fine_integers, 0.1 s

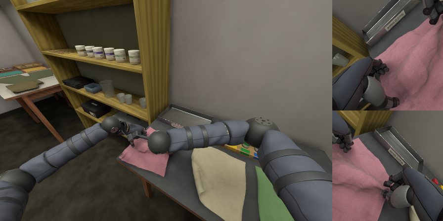R 466 31 52, 1 -1 -100, 96 -28 1, 0, tips 20 47 121, 25 58 126, 5 49 123, -13 49 122, -27 51 109. L 545 197 15, 1 0 -100, -84 54 -1, 70, tips 15 -4 125, 21 -89 125, 4 -89 125, -13 -90 122, -27 -91 109. Base. Camera 137 7 532, 81 6 -58, 8 -100 0
46575,3097,5206,25092,18766,21,0,1975,4703,12104,2479,5850,12650,465,4941,12345,-1269,4855,12175,-2738,5051,10932,54471,19733,1489,-14969,27512,-108,6990,1484,-430,12463,2077,-8947,12518,366,-8894,12532,-1296,-8955,12181,-2721,-9115,10850,0,0,0

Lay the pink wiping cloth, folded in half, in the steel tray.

46615,3110,5167,25097,18768,13,0,1907,6766,10992,1978,3724,11745,452,4479,12024,-1269,4848,12175,-2730,5047,10932,54407,19753,1097,-14973,27549,-46,6998,1511,-440,12470,2128,-8897,12581,390,-8852,12543,-1292,-8974,12181,-2709,-9123,10879,-2,0,1
